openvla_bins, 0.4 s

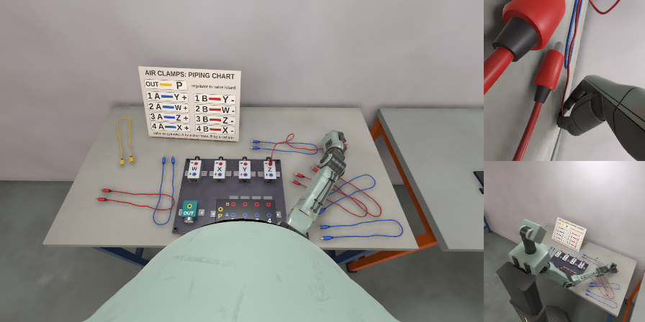R 450 -68 973, 80 0 59, -36 -80 49, 0, tips 19 44 148, 21 71 151, 8 53 86, -13 48 77. Base. Head 0 56. Camera 782, 0 -56 -83

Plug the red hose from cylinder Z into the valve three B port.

128 123 121 128 128 128 0 128 128 128 128 127 128 128 128 124 128 128 126 128 128 128 128 128
